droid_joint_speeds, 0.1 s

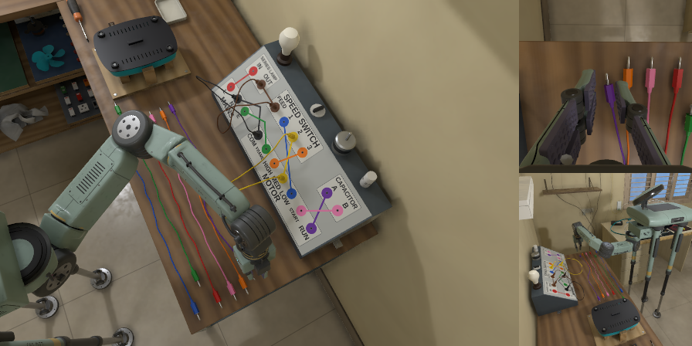R joints -33 104 76 104 -111 -87 16, 662 -227 82, 0 -24 -97, -100 0 0, 21. Torso joints 556. Base. Camera 531 -303 1008, 26 31 -91, 88 -46 10

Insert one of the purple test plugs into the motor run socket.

[0.00, -0.01, 0.01, 0.01, 0.01, 0.01, -0.01, 0.83, 0.000, 0.000, 0.000, 0.00]
